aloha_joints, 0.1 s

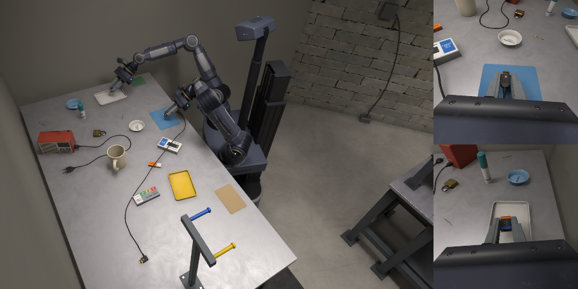R joints 41 33 43 79 -6 29 135, 667 -291 62, 73 39 -56, 47 -88 0, 21. L joints -34 42 42 108 94 -93 123, 393 -63 53, 79 23 -56, 28 -96 0, 19. Torso joints 278. Base. Camera 579 1182 1211, -25 -62 -74, -96 25 11
[-0.601, 0.729, 0.739, 1.887, 1.647, -1.627, 2.144, 0.18, 0.721, 0.580, 0.755, 1.378, -0.111, 0.515, 2.350, 0.19, 0.278, 0.000, 0.000, 0.000]

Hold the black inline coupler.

[-0.631, 0.800, 0.689, 1.849, 1.667, -1.684, 2.238, 0.00, 0.722, 0.580, 0.756, 1.379, -0.111, 0.515, 2.348, 0.00, 0.278, 0.000, 0.000, 0.000]
